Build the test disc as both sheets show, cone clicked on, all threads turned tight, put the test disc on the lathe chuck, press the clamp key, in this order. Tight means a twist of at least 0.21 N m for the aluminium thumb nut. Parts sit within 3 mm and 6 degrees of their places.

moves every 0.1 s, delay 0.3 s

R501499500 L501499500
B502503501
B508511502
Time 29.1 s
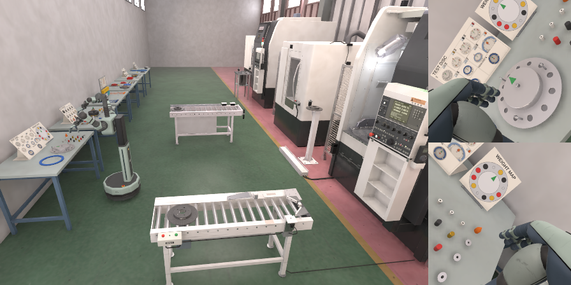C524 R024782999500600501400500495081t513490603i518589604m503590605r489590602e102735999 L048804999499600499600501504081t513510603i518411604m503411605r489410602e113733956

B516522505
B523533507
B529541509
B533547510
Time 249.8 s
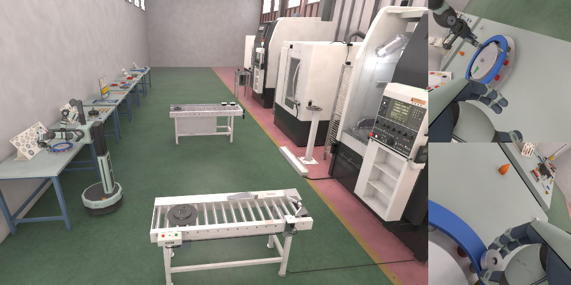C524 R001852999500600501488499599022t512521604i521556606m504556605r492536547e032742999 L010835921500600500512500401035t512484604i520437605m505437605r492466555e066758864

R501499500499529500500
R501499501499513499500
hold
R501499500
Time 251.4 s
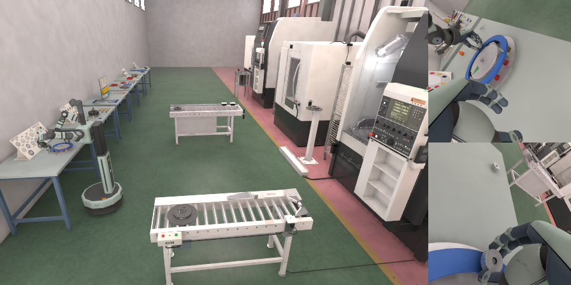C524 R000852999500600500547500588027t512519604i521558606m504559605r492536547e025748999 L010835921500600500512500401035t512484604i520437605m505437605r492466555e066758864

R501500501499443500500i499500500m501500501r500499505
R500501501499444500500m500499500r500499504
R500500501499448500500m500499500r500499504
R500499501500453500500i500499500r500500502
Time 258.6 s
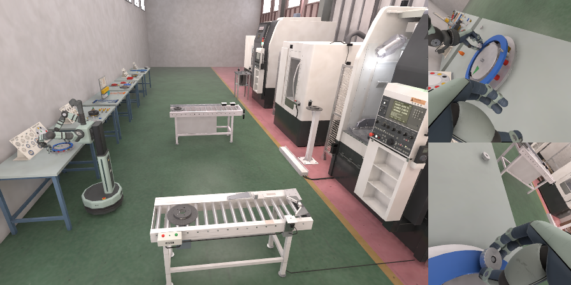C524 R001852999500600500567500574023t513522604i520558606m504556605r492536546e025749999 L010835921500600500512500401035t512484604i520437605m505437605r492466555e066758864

R501500501500497500500t501506499i500497499m500497499
Rt500499500i500501500m500501500
R500499501500497500500
R500499501500489500500t500499500i500501500m500501500
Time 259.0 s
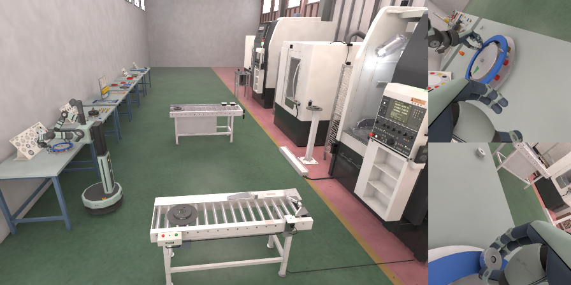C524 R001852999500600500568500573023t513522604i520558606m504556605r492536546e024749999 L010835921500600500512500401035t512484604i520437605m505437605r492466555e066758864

R501500501500478501500i500501500m500501500
R501500501500465501500t500497500i500503500m500503500
R501500501500453500500t500495500i500504500m500505500r500499503
R501500502500447500500t499496500i500502500m501505500r500498505
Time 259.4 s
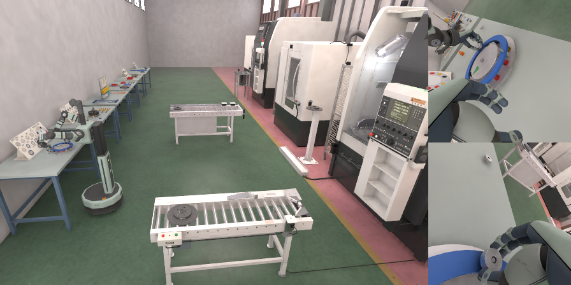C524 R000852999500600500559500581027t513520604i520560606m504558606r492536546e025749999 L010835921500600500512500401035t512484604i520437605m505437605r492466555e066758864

R502500502500446500500m501503500r500498507e514486490
R501499501500445500500m501500500e508488503
R500500501500445500500r500500504
R500500501500446500500t500501500
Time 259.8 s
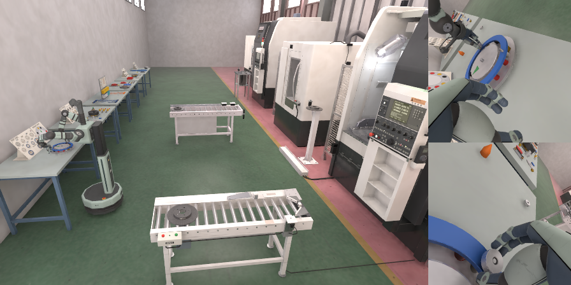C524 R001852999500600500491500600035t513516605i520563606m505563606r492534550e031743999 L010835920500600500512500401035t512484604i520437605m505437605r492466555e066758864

R500500501499448500500
R500500500499455500500r500500501e499492543
R501500501500463500500
R501499501500468500500
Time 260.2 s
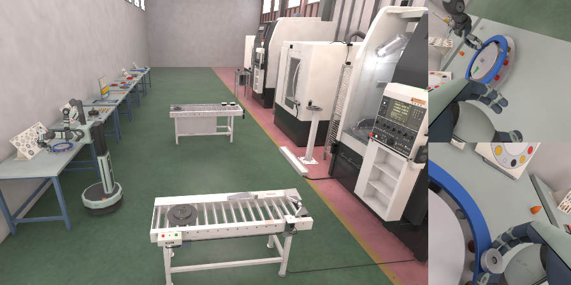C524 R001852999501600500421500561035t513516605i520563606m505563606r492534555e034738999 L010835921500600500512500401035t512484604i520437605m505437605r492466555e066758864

R500499501499468500500
R500500501499467500500
R501500501500467500500e512509554
R501499500500465501500e509507532
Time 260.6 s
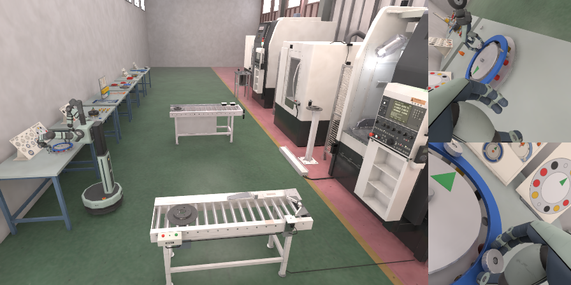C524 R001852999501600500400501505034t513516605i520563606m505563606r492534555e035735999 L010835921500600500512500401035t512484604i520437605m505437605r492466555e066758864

R501499499500457501500
R500499499500449500500
R500499501499445500500
R501500502499444500500
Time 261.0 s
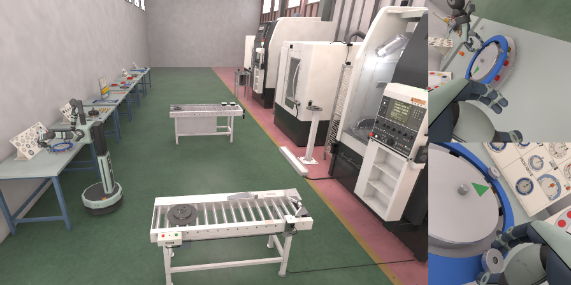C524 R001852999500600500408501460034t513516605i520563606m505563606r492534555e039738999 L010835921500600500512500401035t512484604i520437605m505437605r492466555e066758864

R501500501500444500500
R501499499500445500500
R502499499500445500500
R502499500500445500500
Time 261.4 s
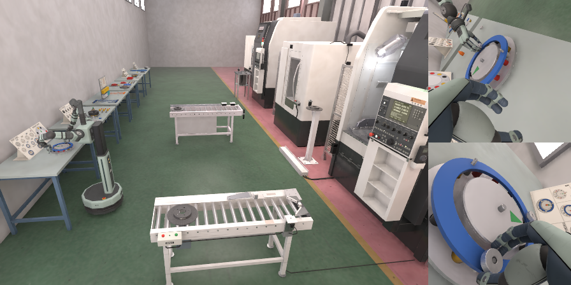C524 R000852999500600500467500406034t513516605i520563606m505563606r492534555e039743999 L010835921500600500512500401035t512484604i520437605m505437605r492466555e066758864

R502499500500445500500
R502499500500447499500
R502500500501455499500
R501500500501466500500
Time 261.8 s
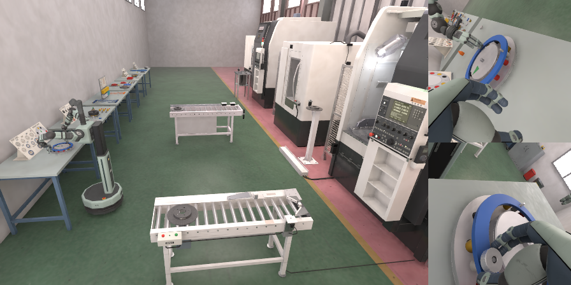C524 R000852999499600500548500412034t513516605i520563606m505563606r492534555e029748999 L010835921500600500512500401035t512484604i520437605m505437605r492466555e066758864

R501499500500481500500
hold
hold
hold
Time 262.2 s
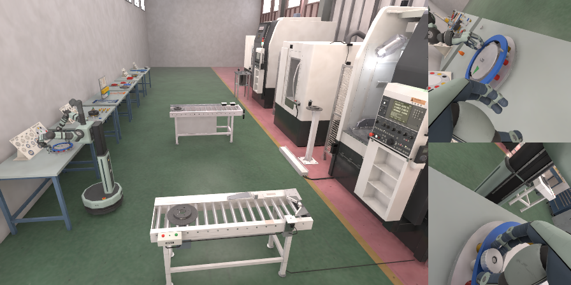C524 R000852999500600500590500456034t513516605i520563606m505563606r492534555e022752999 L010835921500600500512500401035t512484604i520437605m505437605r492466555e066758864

R501500500500501500500t500502500i500497500m500497500
R501500500500502500500t500505500i500494500m500494500
R501500500i500494500
R501500500500502501500t500505500i500494500m500494500
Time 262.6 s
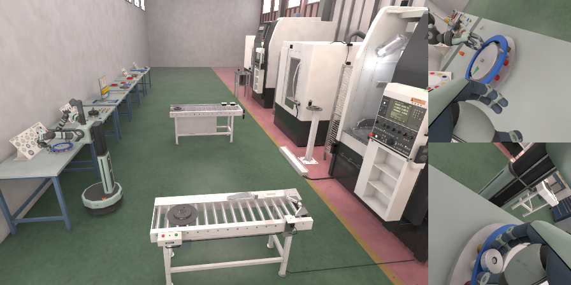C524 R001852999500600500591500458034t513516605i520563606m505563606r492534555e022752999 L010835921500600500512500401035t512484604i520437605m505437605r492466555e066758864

Rt500501499i500498499m500498499
R501500501500503500500t501511497i499493498m500494497r500500499
R500500501500512500500t502523493i498488496m499489495r500500497
R500499501500524500500t503529489i498485495m499486494
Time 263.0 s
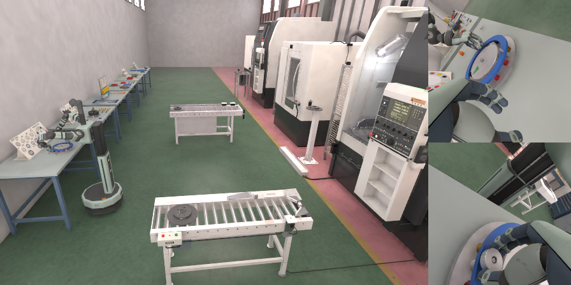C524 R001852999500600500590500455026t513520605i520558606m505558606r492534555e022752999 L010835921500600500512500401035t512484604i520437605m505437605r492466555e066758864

R501499501500539500500
R502499500500550501500i497483495m500486494r500500498
R502499500499556501500r500500498
R502499500499557500500t504527489i497484495r500500498
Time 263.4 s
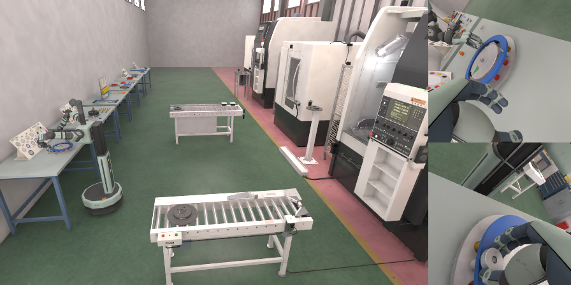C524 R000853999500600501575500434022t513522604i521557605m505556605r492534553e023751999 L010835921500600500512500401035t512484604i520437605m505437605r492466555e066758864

R501499499500557500500t504528489r500500498
R501500499500558500500
R501500499500558500500r500500498
R501500499500557500500
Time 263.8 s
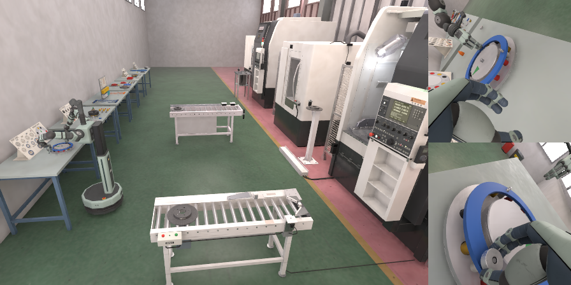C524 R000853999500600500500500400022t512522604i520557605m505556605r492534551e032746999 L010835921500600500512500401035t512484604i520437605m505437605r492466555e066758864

R501500499501552500500
R501500499501548500500m499487495r500501499e495491481
R501500499501543501500
R501500499500537501500
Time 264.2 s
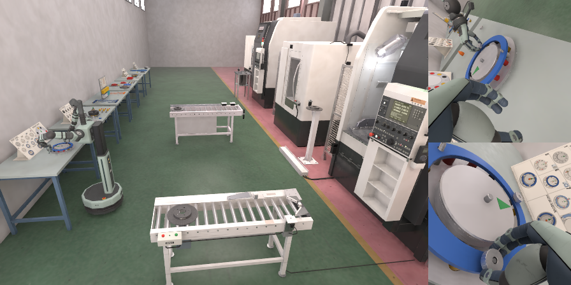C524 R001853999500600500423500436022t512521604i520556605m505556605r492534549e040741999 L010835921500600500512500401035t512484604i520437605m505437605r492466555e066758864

R501500499500533500500
R501500499501531499500r500501499
R501500500501532500500
R501500500501533500500e496505432
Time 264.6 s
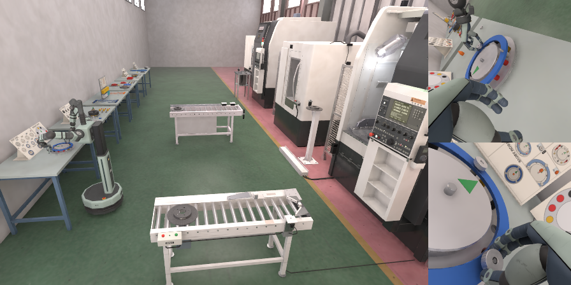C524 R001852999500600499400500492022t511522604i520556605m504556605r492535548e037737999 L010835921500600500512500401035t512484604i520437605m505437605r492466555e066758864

R501500500501533500500e499508449
R501500501501536500500t508528489
R502500501500538500500
R502500501500537500500
